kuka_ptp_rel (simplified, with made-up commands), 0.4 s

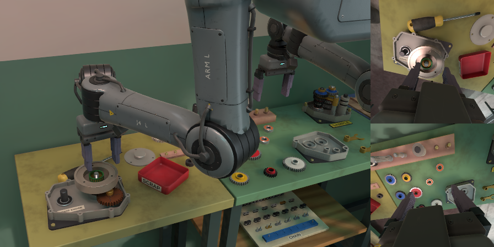R joints 0 -2 -1 101 -9 -101 10, 428 -221 156, 0 0 -100, 0 -100 0, 94. L joints -12 -9 28 107 -38 -93 15, 322 333 109, 0 0 -100, 10 -100 0, 58. Torso joints 646. Base. Camera -480 511 682, 78 -38 -50, -41 -91 5

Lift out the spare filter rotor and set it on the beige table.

L: PTP_REL {A1 1.07, A2 -0.63, A3 3.62, A4 -0.83, A5 -1.94, A6 0.47, A7 -6.13}
